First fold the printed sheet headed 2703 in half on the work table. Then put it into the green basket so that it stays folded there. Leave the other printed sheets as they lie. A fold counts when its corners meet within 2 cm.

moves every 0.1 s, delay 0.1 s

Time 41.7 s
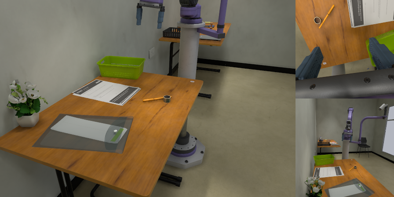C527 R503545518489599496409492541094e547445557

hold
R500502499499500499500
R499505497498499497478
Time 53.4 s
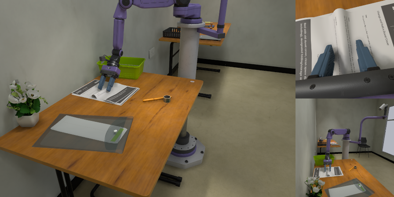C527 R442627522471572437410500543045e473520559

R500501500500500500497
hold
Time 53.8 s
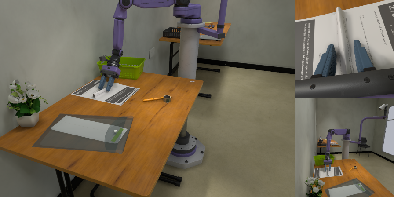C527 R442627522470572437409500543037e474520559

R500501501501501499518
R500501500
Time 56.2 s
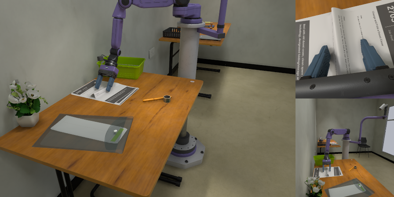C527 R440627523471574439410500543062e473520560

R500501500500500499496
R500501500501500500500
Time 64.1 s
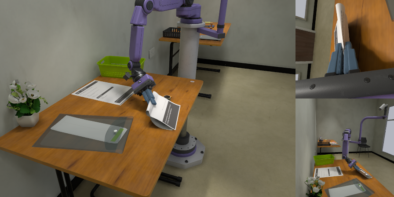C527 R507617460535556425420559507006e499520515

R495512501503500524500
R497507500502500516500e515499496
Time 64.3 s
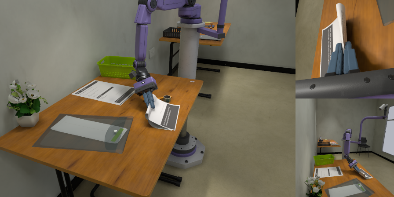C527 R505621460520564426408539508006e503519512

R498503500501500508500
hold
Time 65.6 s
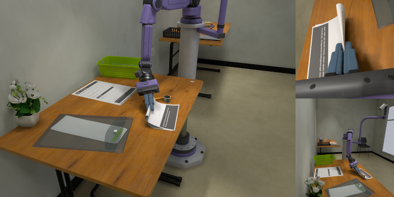C527 R505623460511567427403524508006e507519511

R497499501501500505500
R495497501501500507540
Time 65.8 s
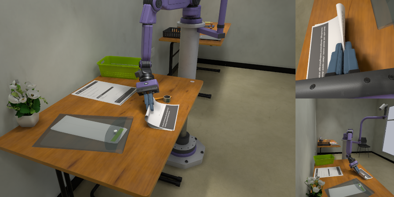C527 R504623460509568427403522508006e508518511

R494495501501500508526
R494491500501500509505e501489496
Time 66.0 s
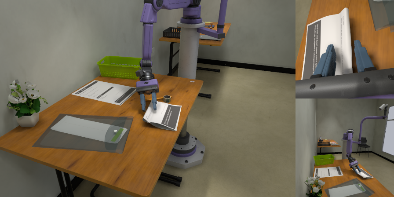C527 R503623460506569427402517508046e508517511

R493485500500500509500
R493482501500500509500
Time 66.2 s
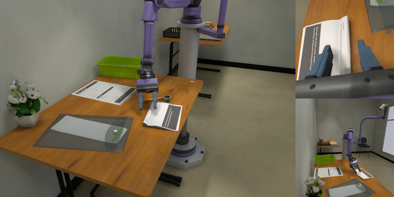C527 R502621460501569428401511508051e509515510

R495485500501500507500
R496490500501500504500
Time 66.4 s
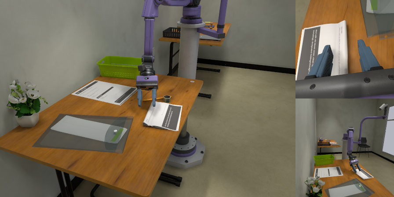C527 R500617460496569428400504508051e510511510

hold
hold
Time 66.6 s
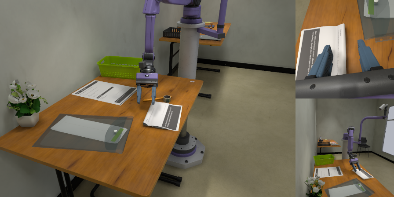C527 R500614460494570428400500508051e510508510

hold
R501505500500502500500
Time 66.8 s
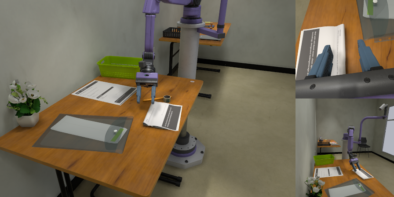C527 R499614460494570428400500508051e510508510

R501511501500504500500
R502519501499506500500
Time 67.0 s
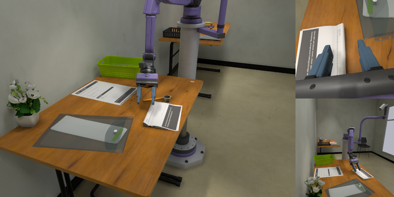C527 R500616460493570429401500510051e511509509

R503525501499507500500
R503524501500505500500e502523493
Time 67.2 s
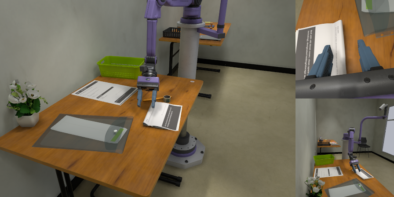C527 R500620461489569429401500515051e512513508

R501519501500503500500
R500512501
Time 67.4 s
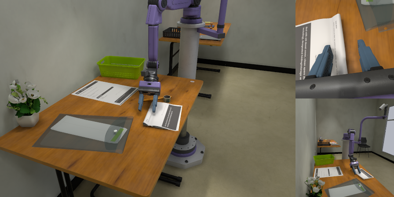C527 R500625461487569429402500519051e512518507

R501506500500500500487
R500503500501500500500
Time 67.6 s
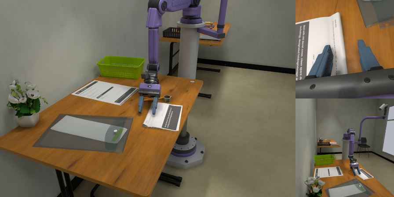C527 R501627461486569429402500519051e512521507

R501503500501500500474
R503503500501500500500
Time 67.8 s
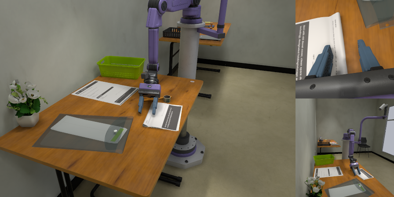C527 R501627461486569429402500519047e512521507

R505503500501500500482
R507503500502500500500
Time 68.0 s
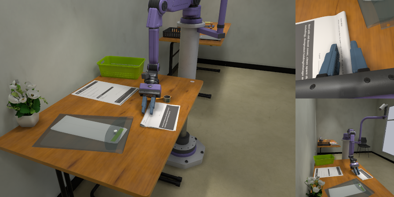C527 R501627460487569429402501519015e513521506

R508503499502500500493
R510503499501500500493
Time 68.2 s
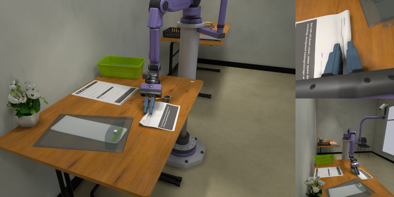C527 R502627460486569429402500519008e514521506

R510503499
R509503500
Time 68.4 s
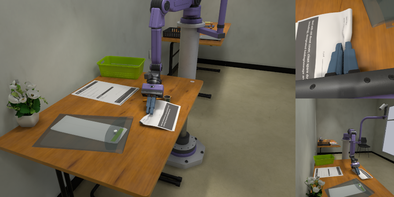C527 R504627460486569429402500520005e515521505

R509503500502499499500
R507503500
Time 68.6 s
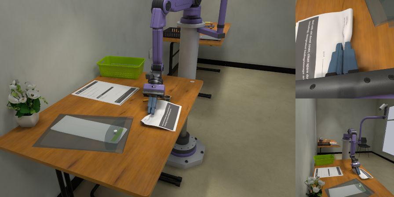C527 R505627460486569429402500520005e516521504

hold
R503497501
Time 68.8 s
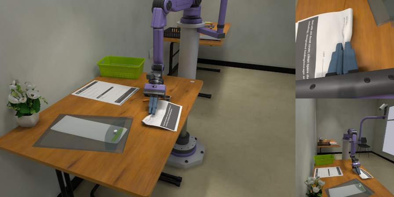C527 R506627459486570430402500519005e517520504

R503489501
R501476500500500500495
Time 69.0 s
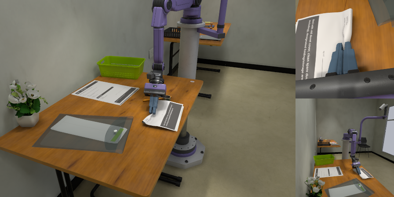C527 R507626460487570430402500519004e517520504

R500466500
R499461500
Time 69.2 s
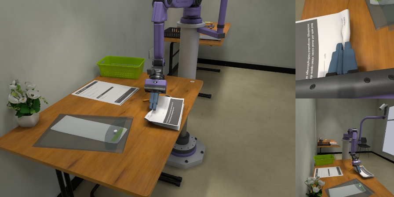C527 R507620460486570430402500519004e518515504

R499459500499500500500
R500460499
